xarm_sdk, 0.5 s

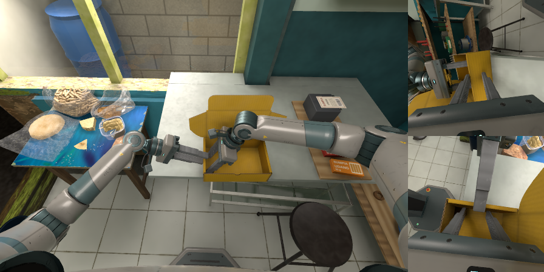R 501 -7 24, -2 41 -91, 100 3 0, 60. L 502 21 61, 3 -90 -44, -1 44 -90, 36. Base. Head 2 53. Camera 129 3 705, 60 2 -80, 3 -100 0
right.set_servo_cartesian([500.6, -6.6, 24.4, -179.9, -24.2, 91.9])
right.set_gripper_position(401)
left.set_servo_cartesian([501.6, 20.8, 60.8, -115.9, 0.1, -178.0])
left.set_gripper_position(240)
base.move(0.0, 0.0, 0.0)
head.move(1.9, 53.1)

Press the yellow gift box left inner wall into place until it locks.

right.set_servo_cartesian([509.8, -26.2, 25.9, -180.0, -25.0, 92.1])
left.set_servo_cartesian([510.3, -9.2, 60.6, -115.1, 0.1, -178.0])
left.set_gripper_position(225)
base.move(-0.1, 0.2, 0.0)
head.move(2.0, 53.0)
